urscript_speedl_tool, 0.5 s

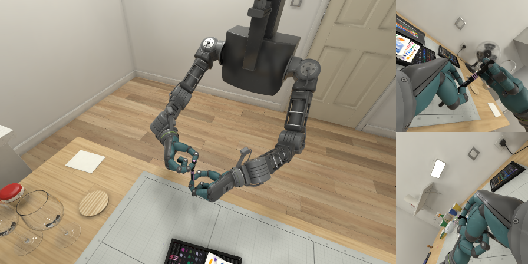R 11 452 350, 88 4 -48, -48 3 -88, 0, tips 17 36 106, 19 55 108, 6 45 63, -10 42 56. L -7 539 354, -92 22 34, 35 2 94, 0, tips 19 -34 107, 19 -53 109, 6 -45 63, -10 -43 56. Base. Camera 653, 2 67 74, 100 -3 0

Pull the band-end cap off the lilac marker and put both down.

speedl(in_tool([0.035, 0.000, -0.001, 0.00, 0.00, 0.00]), a=5) # right
rq_move(255) # right
set_thumb([0.000, 0.000, 0.000]) # right
set_index([0.000, 0.000, 0.000]) # right
set_middle([0.000, 0.000, 0.000]) # right
set_ring([0.000, 0.000, 0.000]) # right
speedl(in_tool([-0.009, 0.001, 0.002, 0.00, 0.00, 0.00]), a=5) # left
rq_move(255) # left
set_thumb([-0.004, 0.026, 0.019]) # left
set_index([-0.004, -0.018, 0.025]) # left
set_middle([0.000, -0.002, -0.004]) # left
set_ring([-0.002, -0.002, -0.002]) # left
set_base([0.000, 0.000, 0.000])
